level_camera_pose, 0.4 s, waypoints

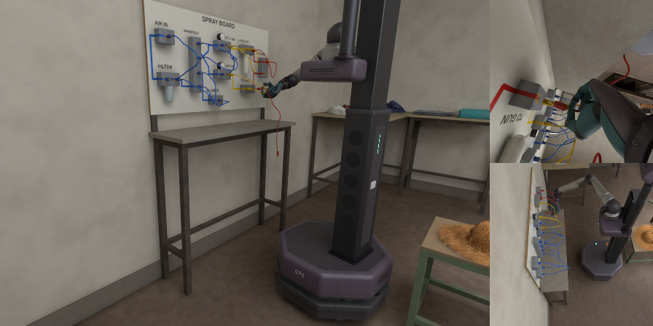R 97 11 1783, -86 -27 -43, -13 93 -34, 0, tips 17 36 107, 19 52 108, 6 45 66, -10 42 58, -22 41 53. Base. Camera 996, 0 25 97, 100 -2 0
R524503696414473457487593466000t500500500i500500500m500500500r500500500l500500500 B500500500

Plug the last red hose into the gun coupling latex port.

R522504699413471460483594469000t502505498i501495497
